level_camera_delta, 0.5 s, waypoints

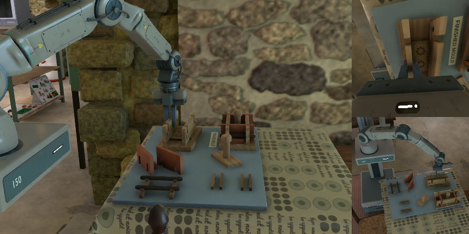R -31 443 1383, 0 100 0, 97 0 -22, 11. Camera 1249, -1 29 96, 100 3 0

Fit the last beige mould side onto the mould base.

R501504500500500500489
